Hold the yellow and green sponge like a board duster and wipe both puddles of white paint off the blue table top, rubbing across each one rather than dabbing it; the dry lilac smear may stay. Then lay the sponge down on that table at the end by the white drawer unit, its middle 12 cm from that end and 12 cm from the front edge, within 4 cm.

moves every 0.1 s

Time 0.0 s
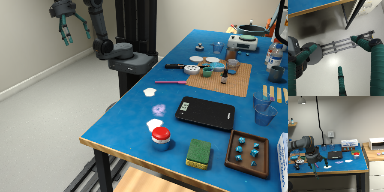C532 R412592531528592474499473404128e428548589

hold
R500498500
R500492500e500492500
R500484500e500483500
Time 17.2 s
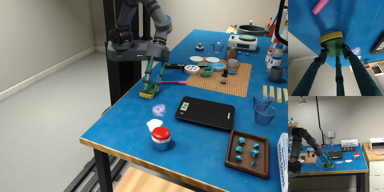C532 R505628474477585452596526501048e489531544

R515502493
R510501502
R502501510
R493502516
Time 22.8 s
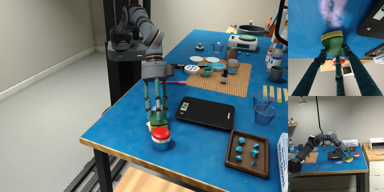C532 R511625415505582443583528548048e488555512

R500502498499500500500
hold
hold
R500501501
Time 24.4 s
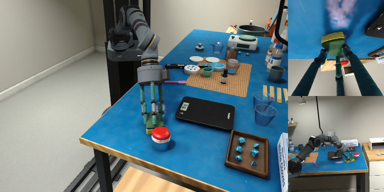C532 R507627414505581441583529547048e485555511

R493503508
R505504510
R517504508
R526504505
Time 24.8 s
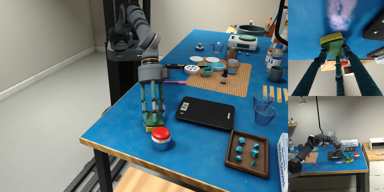C532 R510628417505581441583529547048e485553513

R528504500
R522503495
R507503490
R492504488
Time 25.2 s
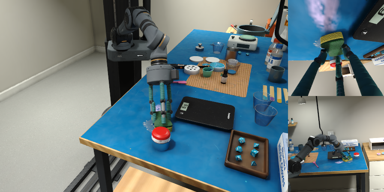C532 R515628414505581441583529547048e491557512

R477504490
R465503494
R463503500
R472503506
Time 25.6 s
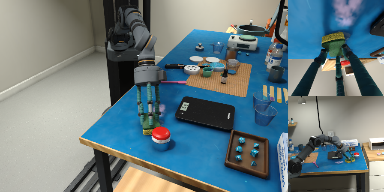C532 R503628413505581441583529547048e483555511

R492503511
R510504512
R528504510
R541504507
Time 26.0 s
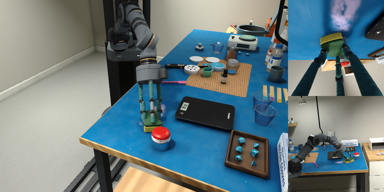C532 R509628417505581441583529547048e484552514

R543504500
R532504494
R509504489
R486503487
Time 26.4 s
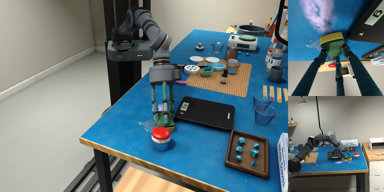C532 R518628415505581441583529547048e493557512

R465503489
R452504492
R455503500
R468503506
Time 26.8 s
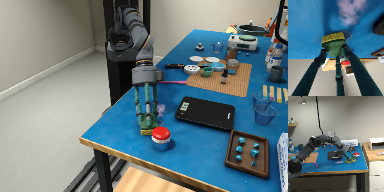C532 R501628413505581441583529547048e482555511

R492504511
R515504513
R535504511
R548504507
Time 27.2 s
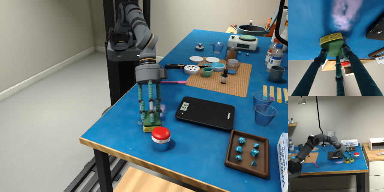C532 R508628417505581441583529547048e484552514

R545504500
R532504494
R508504490
R487504487500500500500
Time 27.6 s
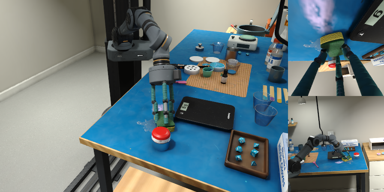C532 R518628415505581441583530547048e493557512

R466503489
R452503492
R454503500
R466504505
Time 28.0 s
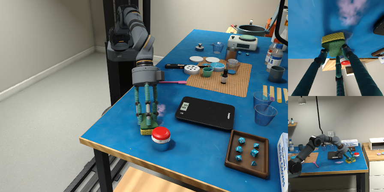C532 R501628413505580441583529547048e483555511

R482504505
hold
hold
hold
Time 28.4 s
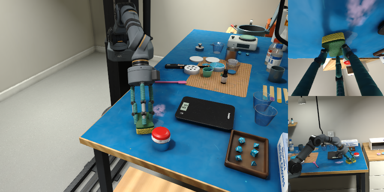C532 R498628414505580441583529547048e480553512

R498498500500501500500
R497491500
R491481499500504500500
R484474497500508500500
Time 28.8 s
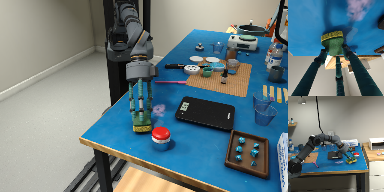C532 R496622413503580440585529543048e479551513

R475481496500514501500
R468495495501518501500
R472510495501514500500
R480519496500508500500
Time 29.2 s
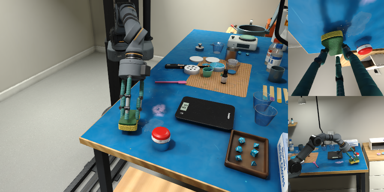C532 R485621412491581442592529526048e479552512

R488519498
R495514500
R498507500
hold
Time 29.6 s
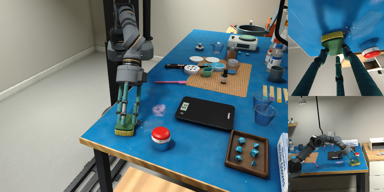C532 R482626411490581442593529524048e478553511

hold
hold
hold
hold
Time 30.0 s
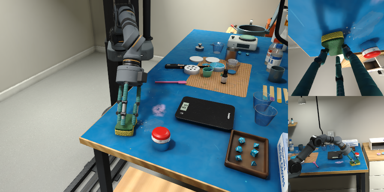C532 R482627411490581442593529524048e478553511

hold
hold
R502495500
R505487501
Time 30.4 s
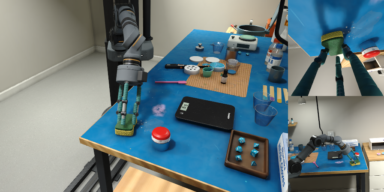C532 R482626411489581442593529524048e478553511

R516479504501500500500
R526477506
R532492508
R529510507501500501500
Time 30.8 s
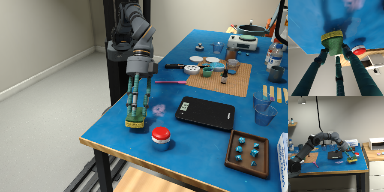C532 R493620414490581443593529524048e484552513

R519518504
R510516502
hold
R501502501
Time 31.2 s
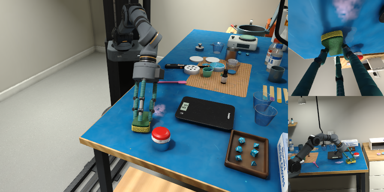C532 R497625415489582443592530524048e488554512

hold
hold
hold
hold
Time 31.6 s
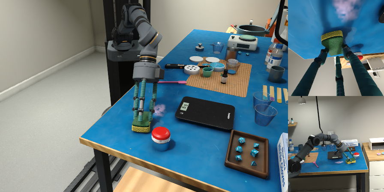C532 R497625415489582443592529525048e488553512

R499500499
hold
R499500500
hold
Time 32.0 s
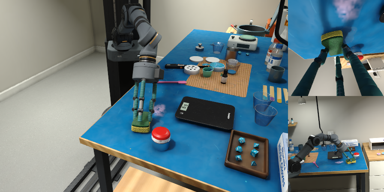C532 R497625415489582443592529524048e487554512

hold
hold
R500502498
R500505495499500500500
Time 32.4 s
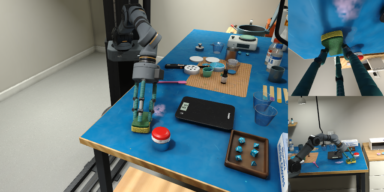C532 R497626415489582443592529524048e488554512

R503508496
R508508501
R510507506
R509504510
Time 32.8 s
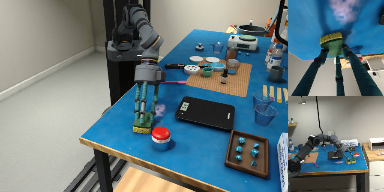C532 R499627415489581442592530524048e489554512

R504503511
R497503508
R489504502
R483503495
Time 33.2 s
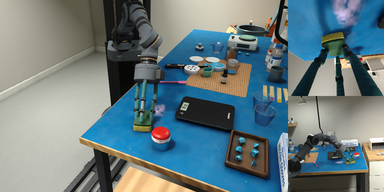C532 R497627417489581442592530524048e488552514

R481503489
R485503484
R495504486
R506504491
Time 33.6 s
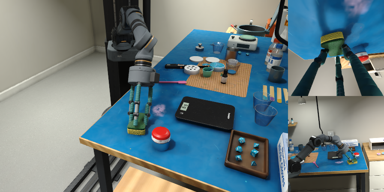C532 R493628412489581443592529524048e485556510

R517503500
R525503510
R527503518
R522503522
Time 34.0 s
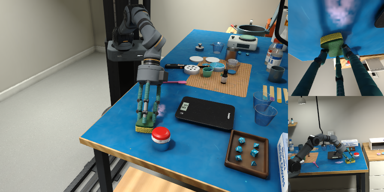C532 R502628416489581442592530524048e490554512

R508503518
R491503509
R477504497
R468504486
